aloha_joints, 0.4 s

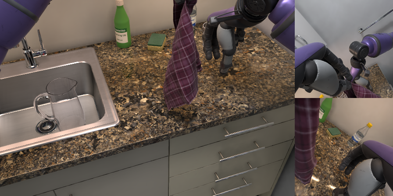R joints 51 19 -40 91 22 -89 37, 899 -196 107, -1 -1 -100, 100 1 -1, 65, tips 26 36 218, 42 127 219, 11 127 219, -17 71 115, -38 69 105. L joints 69 19 -41 89 85 -70 -21, 806 -27 411, 10 -39 -91, -24 88 -41, 0, tips 26 -69 218, 42 -90 219, 11 -90 219, -18 -75 98, -39 -73 89. Torso joints 588. Camera 113 202 713, 73 -13 -67, -21 -98 -4
[1.206, 0.340, -0.715, 1.545, 1.483, -1.227, -0.360, 0.00, 0.026, -0.069, 0.218, 0.042, -0.090, 0.219, 0.011, -0.090, 0.219, -0.018, -0.075, 0.098, -0.039, -0.073, 0.089, 0.884, 0.328, -0.699, 1.584, 0.390, -1.546, 0.651, 0.38, 0.026, 0.036, 0.218, 0.042, 0.127, 0.219, 0.011, 0.127, 0.219, -0.017, 0.071, 0.115, -0.038, 0.069, 0.105, 0.588]

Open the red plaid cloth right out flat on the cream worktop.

[1.206, 0.340, -0.715, 1.544, 1.483, -1.227, -0.360, 0.00, 0.028, -0.090, 0.212, 0.039, -0.080, 0.216, 0.010, -0.081, 0.215, -0.018, -0.076, 0.098, -0.038, -0.073, 0.089, 0.884, 0.329, -0.699, 1.584, 0.390, -1.546, 0.651, 0.38, 0.026, 0.036, 0.218, 0.042, 0.127, 0.219, 0.011, 0.127, 0.219, -0.018, 0.071, 0.115, -0.037, 0.069, 0.105, 0.588]
